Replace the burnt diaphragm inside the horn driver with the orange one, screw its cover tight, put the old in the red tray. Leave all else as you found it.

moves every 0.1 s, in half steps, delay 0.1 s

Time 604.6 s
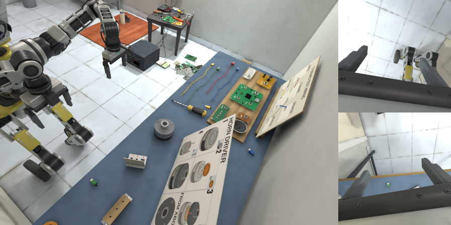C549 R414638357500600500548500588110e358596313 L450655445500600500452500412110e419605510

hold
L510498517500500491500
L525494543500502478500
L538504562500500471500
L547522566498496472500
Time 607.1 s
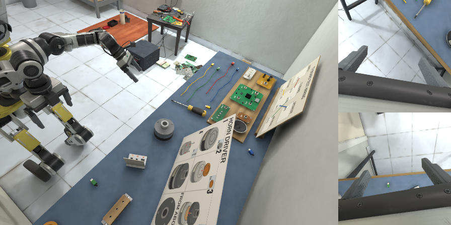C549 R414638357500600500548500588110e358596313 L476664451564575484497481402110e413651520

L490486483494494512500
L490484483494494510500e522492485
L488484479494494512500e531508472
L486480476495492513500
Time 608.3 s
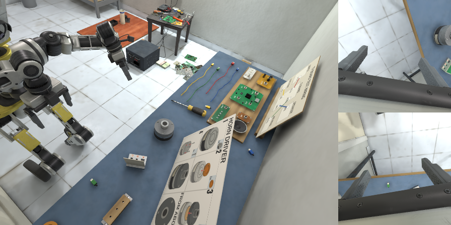C549 R414639357500600500548500588110e358596313 L465649434538591485528473408110e435644498

L483474473496490520500e516452482
L480472472496488520500e515450480
Re499502498 L479470470497486521500e513446476
L477468469498484523500e510444475
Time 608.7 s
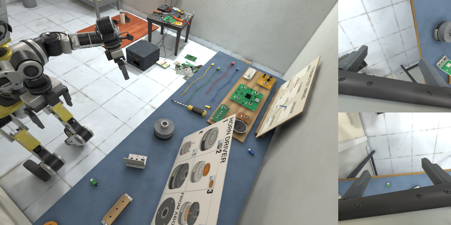C549 R414638357500600500548500588110e358596313 L461643428525596485540476412110e438634493

L482476475499488516500e509460476
L492490488e503486492
Le500498500
hold
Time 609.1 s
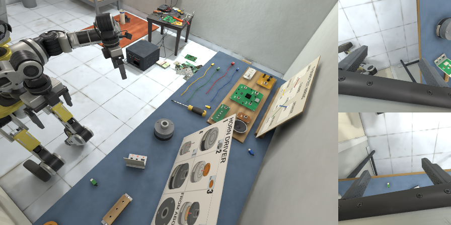C549 R414638357500600500548500588110e358596313 L459640425519597486547479414110e439628490

hold
B500500503
L500500500501500502500 B500500511
B500500521
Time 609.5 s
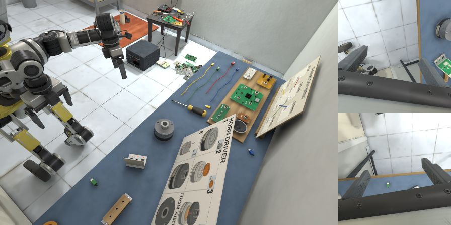C549 R414638358500600500547500588110e359596313 L459640426519597486548479415110e438628492

R501500502 L501500502 B500500532
B500500542
L499500503 B500500552
L499500503 B500500560
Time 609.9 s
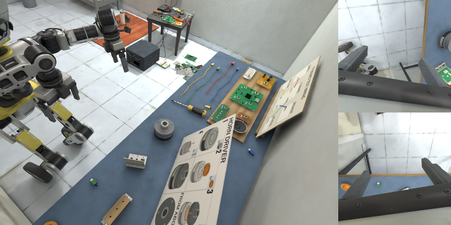C549 R421639369500600500536500593110e372596317 L457640441520597489558479421110e429628504

R501500502 B500500566
B500500571
B500500576
B500500579
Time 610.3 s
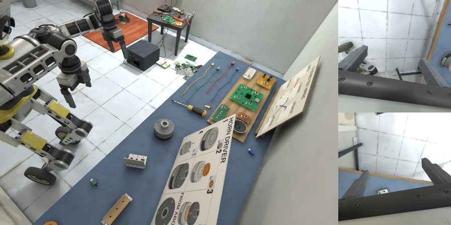C549 R430639388500600500515500599110e392596328 L449640467522597493573479435110e408628522

B500500580
B500500579
B500500578
B500500575
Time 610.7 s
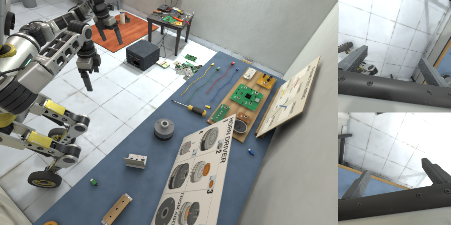C549 R434639412500600500491500600110e412596345 L434640493523597499587479454110e381628537

B500500570
B500500563
B500500556
B500500548
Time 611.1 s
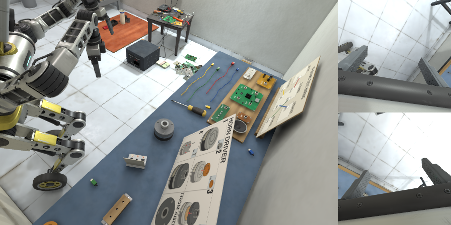C549 R433639432500600500472500596110e425596361 L417640511523597503594479472110e357628544

B500500538
B500500528
R501500497 L502500499 B500500518
hold
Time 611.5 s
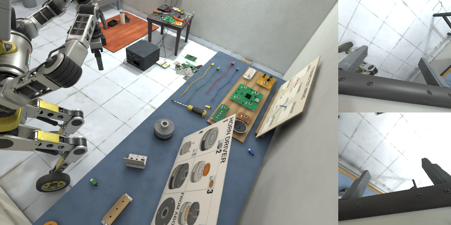C549 R432638441500600500464500593110e430596370 L409640519522597505596479481110e346628546

R501500497 L501500497 B504500501
L501500497 B512500499
B522500500
B531500501
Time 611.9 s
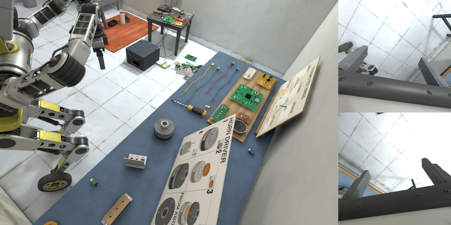C549 R436638442500600500463500593110e434596371 L413640520522597505596479481110e350628547

B539500501
B546500500
B552500500
B558500500
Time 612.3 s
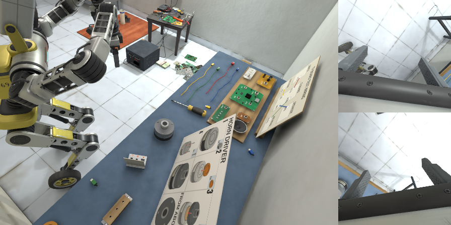C549 R451638448500600500463500593110e447596376 L428640526522597505596479481110e363628552

B563500501
B566500501
B568500500
B570500500
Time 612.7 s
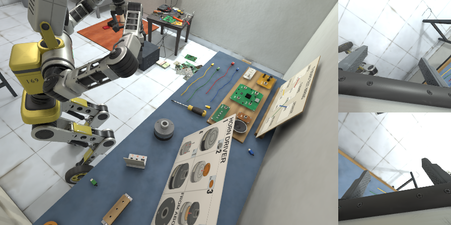C549 R480638460500600500463500593110e478596389 L457640538522597505596479481110e394628565

B570500500
B569500501
B567500501
B564500500
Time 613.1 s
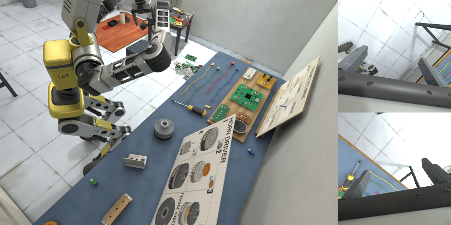C549 R505638470500600500463500593110e500596397 L482640548522597505596479481110e415628573

B559500500
B554500500
B548500500
B540500500
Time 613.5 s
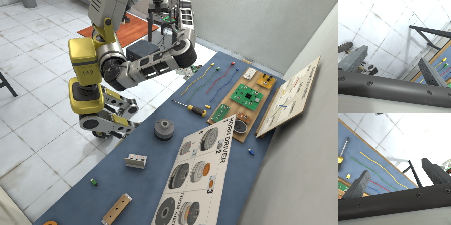C549 R530639480500600500463500593110e529596409 L507640558522597505596479481110e444628585

B532500500
B524500500
B516500500
hold
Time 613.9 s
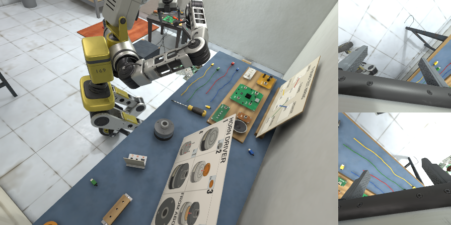C549 R541639484500600500463500593110e539596413 L518640562522597505596479481110e455628589

B501500497
B499500489
B500500480
L502500499 B500500471
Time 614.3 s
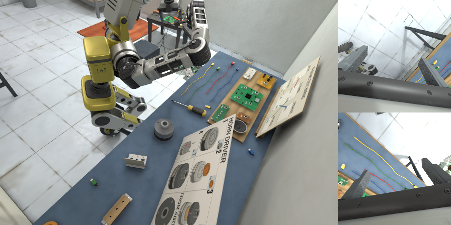C549 R541638481500600500466500594110e538596410 L521640560522597505595479478110e458628589

B501500462
L502500499 B501500454
R501500497 B500500447
B500500441
